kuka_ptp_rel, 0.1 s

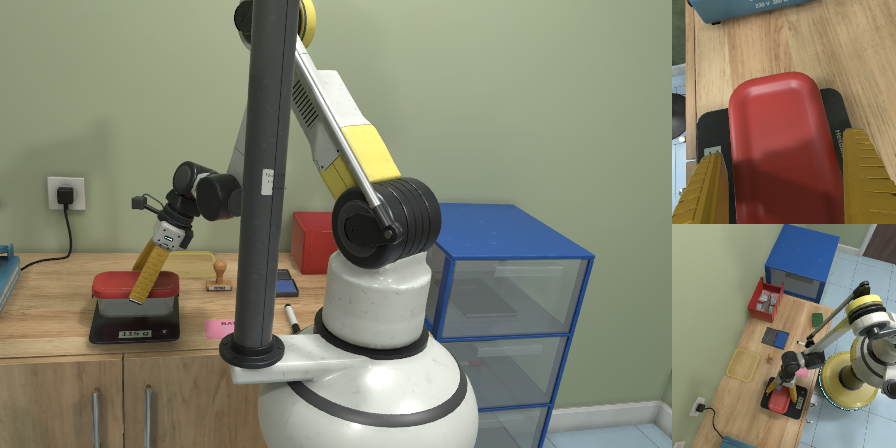R joints -30 48 161 23 77 118, 454 363 790, 1 45 -89, 100 -1 0, 111. Torso joints 101. Camera -731 310 1378, 90 -28 -34, -25 -96 11

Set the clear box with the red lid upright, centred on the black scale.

PTP_REL {A1 0.88, A2 -3.04, A3 -1.83, A4 0.19, A5 0.35, A6 -0.83}
